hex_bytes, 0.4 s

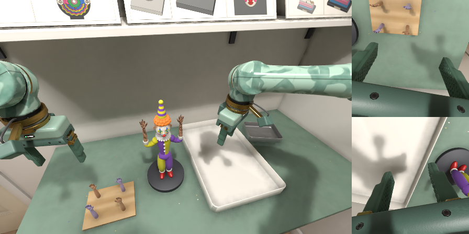R 166 363 367, -5 100 4, -69 -1 -72, 51. L -294 322 247, 0 100 3, -99 1 -11, 91. Base. Camera 599, 0 61 79, 100 0 0

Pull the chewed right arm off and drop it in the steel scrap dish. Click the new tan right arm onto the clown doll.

7A59E670A79D7A71F39E47E98548B183C7579D0478800800800
